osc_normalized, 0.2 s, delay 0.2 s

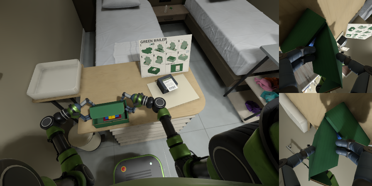R 488 27 119, 18 81 -56, -56 -38 -73, 47, tips 0 -33 130, 12 31 131, -12 32 131. L 485 213 119, 20 -80 -56, 58 -37 73, 47, tips 0 33 129, 12 -31 130, -12 -32 131. Base. Head -10 58. Camera 100 -11 864, 52 -9 -85, -17 -98 0

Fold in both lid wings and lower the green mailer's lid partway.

[-0.007, -0.014, -0.019, -0.071, -0.031, 0.044, 0.29, 0.000, 0.000, 0.000, 0.000, 0.000, 0.000, 0.000, 0.000, 0.000, -0.008, 0.015, -0.015, 0.126, -0.035, -0.081, 0.30, 0.000, -0.008, 0.002, 0.000, 0.000, 0.000, 0.000, 0.000, 0.000, 0.000, 0.000, 0.000, 0.000, 0.000]
